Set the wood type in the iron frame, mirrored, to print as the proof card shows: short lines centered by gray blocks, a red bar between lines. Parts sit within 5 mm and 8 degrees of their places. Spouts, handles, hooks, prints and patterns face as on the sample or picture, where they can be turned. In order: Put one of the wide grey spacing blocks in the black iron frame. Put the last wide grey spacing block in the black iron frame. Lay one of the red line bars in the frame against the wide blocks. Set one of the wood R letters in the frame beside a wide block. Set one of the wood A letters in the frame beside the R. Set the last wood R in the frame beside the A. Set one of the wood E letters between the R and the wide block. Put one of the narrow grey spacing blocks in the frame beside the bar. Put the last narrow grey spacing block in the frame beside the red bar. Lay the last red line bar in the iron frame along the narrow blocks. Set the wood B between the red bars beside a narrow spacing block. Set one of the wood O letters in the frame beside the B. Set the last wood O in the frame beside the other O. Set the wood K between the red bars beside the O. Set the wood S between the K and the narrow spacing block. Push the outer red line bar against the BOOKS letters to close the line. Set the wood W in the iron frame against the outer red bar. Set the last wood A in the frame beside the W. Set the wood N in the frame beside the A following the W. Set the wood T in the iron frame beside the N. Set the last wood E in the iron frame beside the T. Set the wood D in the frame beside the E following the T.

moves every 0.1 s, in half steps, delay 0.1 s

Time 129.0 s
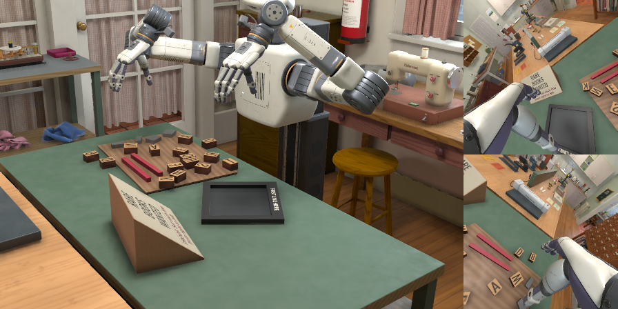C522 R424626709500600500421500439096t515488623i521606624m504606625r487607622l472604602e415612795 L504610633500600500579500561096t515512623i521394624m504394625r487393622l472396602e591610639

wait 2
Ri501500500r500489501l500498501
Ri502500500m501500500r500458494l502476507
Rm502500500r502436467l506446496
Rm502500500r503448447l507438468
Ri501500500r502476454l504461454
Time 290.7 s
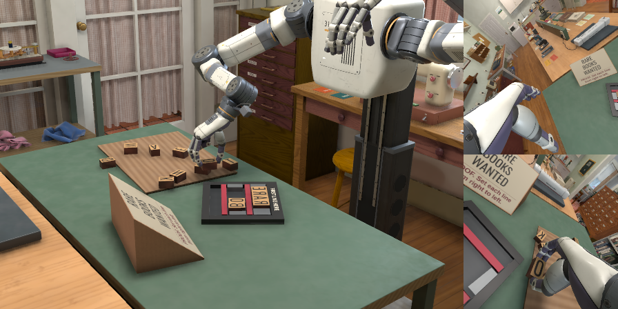C522 R488668653500600500403500475040t515519624i524574625m506574625r490541559l478541553e483619738 L562561556500600500579500561096t515512623i521394624m504394625r487393622l472396602e648561562

R557500400500520500500e526536365
R558502402500522500500e538532370
R556504405500520500500e543526377
R548504417499518501500e542518396
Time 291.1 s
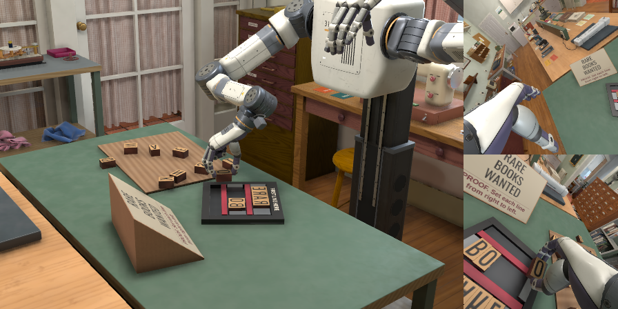C522 R497669636500600501401500487040t514519625i524574625m506574625r490541559l478541553e487625719 L562561556500600500579500561096t515512623i521394624m504394625r487393622l472396602e649561562

R540506431499514501500
R529508453500510500500
R518512471500506500500
R508520485
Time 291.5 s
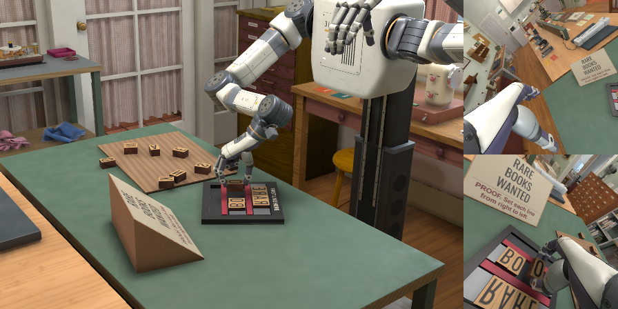C522 R505670624500600501400500496040t514519625i524574625m506574625r490541559l478541553e495627701 L562561556500600500579500561096t515512623i521394624m504394625r487393622l472396602e648561562

R503528494
R500532497
R499530499
R500520500
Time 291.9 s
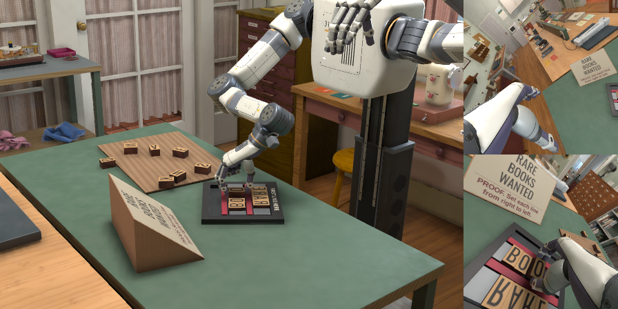C522 R505676622500600500400500497040t514519625i524574625m506574625r490541559l478541553e498630700 L562561556500600500579500561096t515512623i521394624m504394625r487393622l472396602e648561562

R500512500
R501506496
R501504493t501505499i500498500m500498500
Rt500502500i500499500m500499500
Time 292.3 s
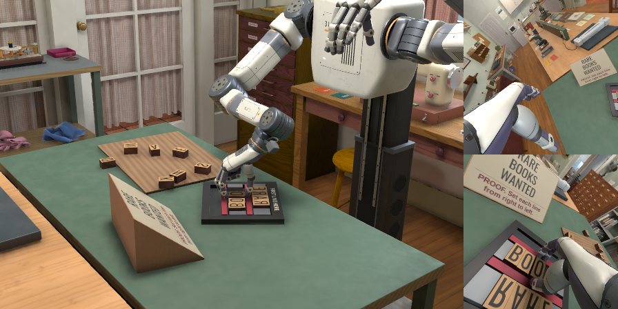C522 R505678622500600500400500497040t514519625i524574625m506574625r490541559l478541553e499630700 L562561556500600500579500561096t515512623i521394624m504394625r487393622l472396602e648561562

Rt500499500i500501500m500501500
R499500499t500496500i500503500m500503500
Rt500496500i500504500m500504500
hold
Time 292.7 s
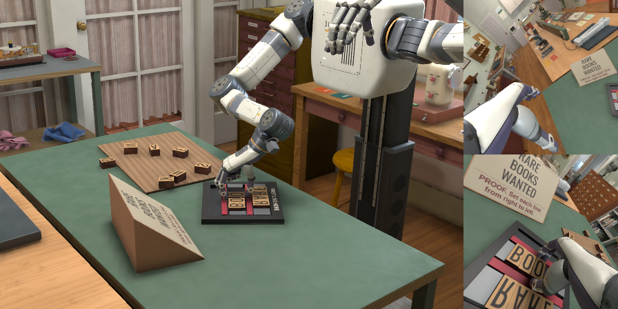C522 R505678621500600500400500497044t513517625i524576625m506576625r490541559l478541553e499630699 L562561556500600500579500561096t515512623i521394624m504394625r487393622l472396602e648561562

Ri500501500m500501500
Rt501498500
Rt501499500
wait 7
R500494500
R500488500
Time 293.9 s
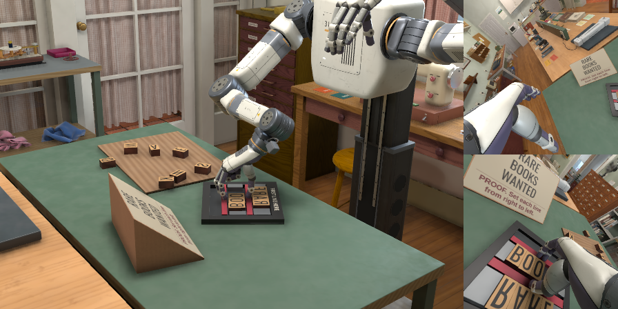C522 R505677621500600500400500497049t514514625i524578625m506578625r490541559l478541553e499630699 L562561556500600500579500561096t515512623i521394624m504394625r487393622l472396602e648561562

R500480500r500500502l500500502
R497476500t500499500i500502500m500502500r500499505l501498503
R486474506e483484507
R470476516t501499500i500502500r500499504l500500502e476480518
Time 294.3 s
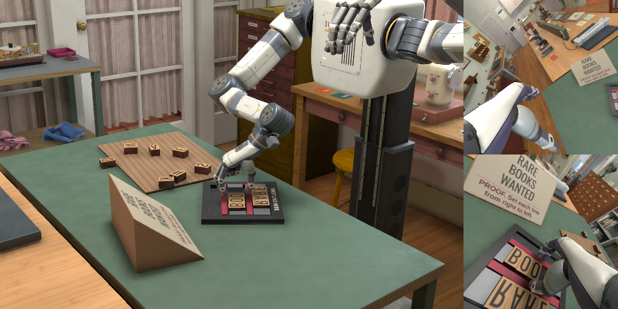C522 R504673622500600500400500496051t514513625i524579625m506579625r490540563l479539556e497629699 L562561556500600500579500561096t515512623i521394624m504394625r487393622l472396602e648561562

R448480526500498500500l500500502e467480534
R430484534r500500502e463482547
R413490540l500500502e458478562
R402492547500498500500r500500501
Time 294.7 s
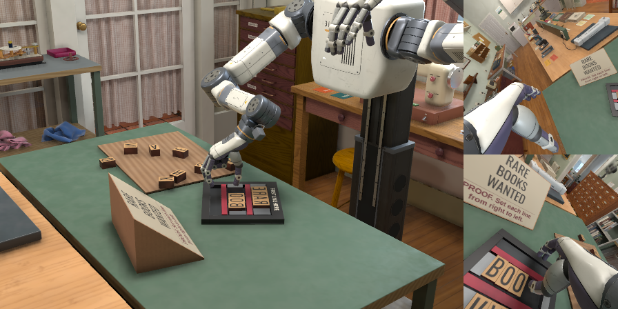C522 R494670627500600500400500496052t515513625i524580625m506580625r490540565l478539558e492626705 L562561556500600500579500561096t515512623i521394624m504394625r487393622l472396602e649561562

R397494550500496500500l501500501
R395496551500496500500
R397500550
R399506547500498500500e477474562
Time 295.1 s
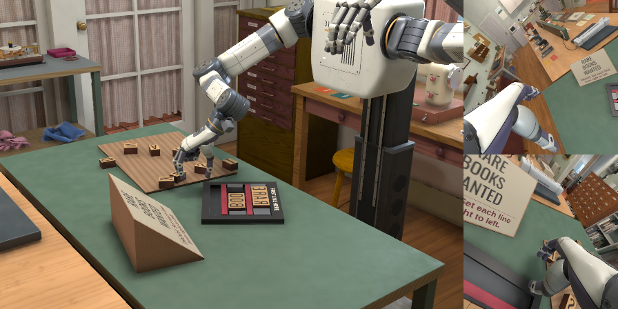C522 R474669636500600500400500493052t515513625i524580625m506580625r490540566l479539559e485621719 L562561556500600500579500561096t515512623i521394624m504394625r487393622l472396602e649561562

R412510542500498500500
R428510535500498500500
R452508524500498500500
R467506516
